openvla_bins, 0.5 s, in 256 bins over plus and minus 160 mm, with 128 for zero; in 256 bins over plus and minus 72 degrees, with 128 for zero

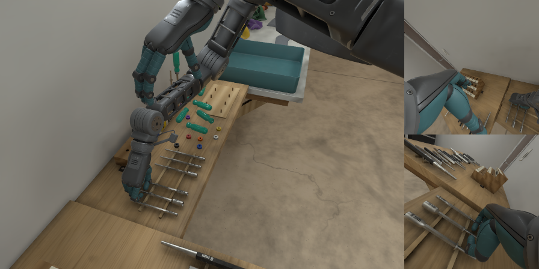R -177 178 811, 0 76 65, -34 61 -72, 5, tips 17 33 107, 18 62 108, 7 43 74, -10 40 66. L -56 -94 487, 0 76 65, 79 -39 46, 96, tips 15 12 123, 21 -106 124, 4 -106 125, -13 -107 122. Base. Camera 667, 0 -76 -65

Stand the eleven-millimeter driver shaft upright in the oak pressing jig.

128 128 128 128 128 128 0 128 131 128 129 124 128 128 128 128 128 128 128 128 128 128 128 128 128 255 128 128 128 128 128 128 128 128 128 128 128 128 128 128 128
